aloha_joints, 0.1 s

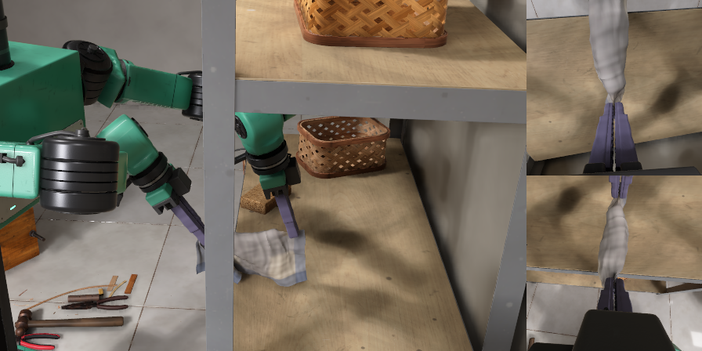R joints 97 1 -112 127 47 -76 121, 331 152 680, 48 27 -83, 31 -94 -13, 2. L joints 59 48 -50 102 -127 106 -124, 478 203 700, 25 21 -95, -33 94 12, 2. Torso joints 510. Camera 768 -787 1312, -30 85 -44, 94 34 3
[1.033, 0.830, -0.877, 1.777, -2.220, 1.847, -2.159, 0.03, 1.688, 0.023, -1.962, 2.218, 0.818, -1.318, 2.111, 0.03, 0.510]

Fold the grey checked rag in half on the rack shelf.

[1.033, 0.831, -0.877, 1.778, -2.220, 1.847, -2.158, 0.04, 1.690, 0.024, -1.955, 2.224, 0.825, -1.322, 2.111, 0.04, 0.510]
